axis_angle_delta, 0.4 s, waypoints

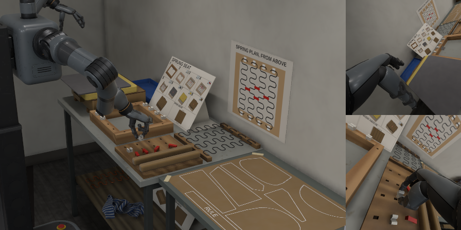R 395 -293 64, 1 0 -100, 94 -35 1, 5, tips 14 31 123, 25 61 125, 6 44 67, -13 41 59. L 431 488 393, 16 -7 -98, -86 49 -18, 96, tips 17 13 122, 29 -106 123, 6 -107 125, -18 -107 121. Base. Camera -581 -1996 960, 52 77 -38, 83 -56 1

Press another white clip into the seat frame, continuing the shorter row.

right position: -1.0 9.0 1.3; rotation: 0.37 0.54 0.76 0.7; gripper: 0.0; thumb: 0.8 2.5 -0.9; index: -0.2 -2.6 -1.2; middle: 0.0 0.1 -0.3; ring: 0.0 0.1 -0.2
left position: 0.0 0.1 -0.1; thumb: 0.0 0.0 0.0
base: 0.0 0.0 0.0
